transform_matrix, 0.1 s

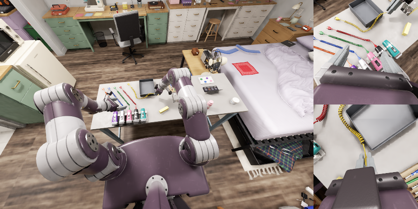R 597 -78 871, 21 34 -92, 90 -43 4, 11. L 461 210 975, 53 -43 -73, -71 -69 -11, 94. Camera 11 -8 1641, 52 -7 -85, -13 -99 0
right matrix: 0.381 0.901 0.206 0.597 0.836 -0.431 0.341 -0.078 0.396 0.042 -0.917 0.871; gripper: 0.011
left matrix: 0.460 -0.712 0.530 0.461 -0.581 -0.693 -0.428 0.210 0.672 -0.111 -0.732 0.975; gripper: 0.094

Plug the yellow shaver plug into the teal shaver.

right matrix: 0.503 0.828 0.249 0.591 0.763 -0.560 0.323 -0.056 0.407 0.027 -0.913 0.875; gripper: 0.000
left matrix: 0.459 -0.712 0.531 0.461 -0.581 -0.693 -0.427 0.210 0.672 -0.113 -0.732 0.976
